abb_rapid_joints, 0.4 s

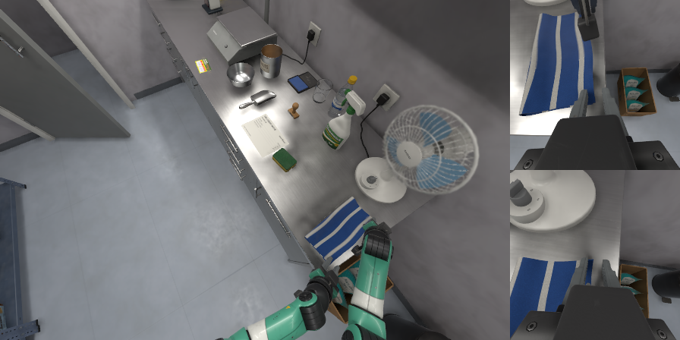R joints 26 8 78 -24 -51 39, 367 -467 927, 37 -54 -75, -82 -57 0, 24. L joints -69 21 57 -16 -36 22, 227 -276 927, 39 -57 -72, -83 -56 0, 24. Torso joints 460. Base. Head 0 66. Camera 260 0 1674, 41 0 -91, 0 -100 0
T_ROB_R: MoveAbsJ [26.3,8.1,77.9,-24.1,-51.2,38.7], vmax, fine, tool0;
T_ROB_R: g_MoveTo 23.9;
T_ROB_L: MoveAbsJ [-68.6,20.7,57.4,-15.6,-35.9,22.1], vmax, fine, tool0;
T_ROB_L: g_MoveTo 23.9;
Set_torso [460.0];
Set_base [0.0,0.0,0.0];
Set_head [0.1,66.0];

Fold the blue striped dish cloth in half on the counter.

T_ROB_R: MoveAbsJ [24.9,4.9,85.5,-25.3,-53.6,38.7], vmax, fine, tool0;
T_ROB_L: MoveAbsJ [-68.1,17.5,67.9,-12.8,-42.9,18.5], vmax, fine, tool0;
